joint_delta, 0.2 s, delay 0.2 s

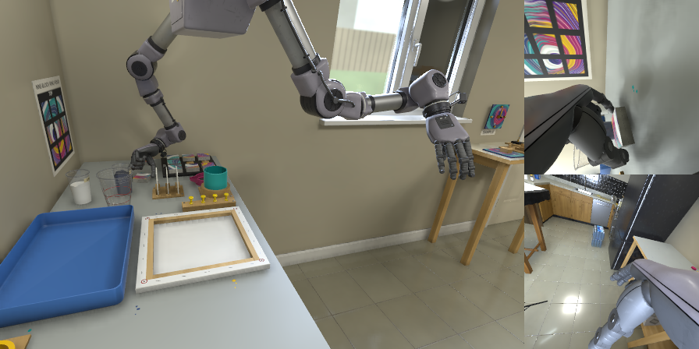R joints 29 2 67 -36 -97 119, 557 -412 251, 28 -10 -95, -47 -88 -5, 96, tips 15 -12 123, 26 105 124, 5 106 125, -16 106 122, -40 102 103. L joints -46 22 72 59 -90 133, -211 304 23, -8 -79 -61, 99 -2 -10, 44, tips 15 -6 124, 24 -87 126, 5 -43 74, -11 -40 66, -27 -38 59. Torso joints 782. Base. Camera -204 -852 474, 39 84 -37, 92 -39 6

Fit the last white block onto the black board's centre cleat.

L504498495497501499490t500492500i499508500m500500500r500500500l500500500 B500500500
